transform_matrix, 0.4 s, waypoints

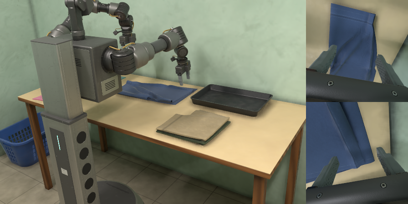R 700 -199 70, 18 0 -98, 98 0 18, 78. L 559 129 249, 1 0 -100, 100 0 1, 80. Base. Camera -1029 -1250 797, 73 56 -39, 58 -81 -6
right matrix: 0.001 0.984 0.179 0.700 1.000 -0.001 -0.001 -0.199 -0.001 0.179 -0.984 0.070; gripper: 0.078
left matrix: 0.004 1.000 0.006 0.559 1.000 -0.004 -0.001 0.129 -0.001 0.006 -1.000 0.249; gripper: 0.080
base: 0.000 0.000 0.000

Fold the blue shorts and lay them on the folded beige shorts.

right matrix: 0.000 0.984 0.178 0.699 1.000 0.000 0.000 -0.197 0.000 0.178 -0.984 0.068; gripper: 0.081
left matrix: 0.005 1.000 0.005 0.557 1.000 -0.005 -0.004 0.128 -0.004 0.005 -1.000 0.252
